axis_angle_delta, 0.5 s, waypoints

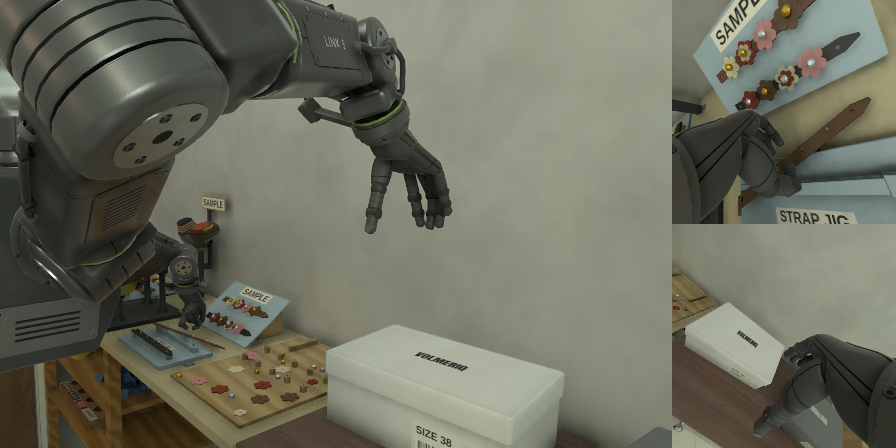R 372 -372 419, 0 0 -100, 100 0 0, 81, tips 13 -10 103, 18 89 104, 3 90 105, -11 90 102, -24 88 86. L 511 449 31, -35 -1 -94, -84 -43 32, 14, tips 14 -20 91, 14 -58 92, 5 -37 62, -8 -34 55, -18 -33 50. Base. Camera -104 -767 494, 68 72 -13, 73 -68 2

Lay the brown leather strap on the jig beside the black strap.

right rotation: -0.09 -0.94 -0.33 0.1
left position: -0.7 0.0 -1.7; rotation: 0.10 -0.89 -0.44 0.1; gripper: 1.5; thumb: 0.0 0.0 0.0; index: 0.0 0.0 0.0; middle: 0.0 0.0 0.0; ring: 0.0 0.0 0.0; little: 0.0 0.0 0.0
base: 0.0 0.0 0.0
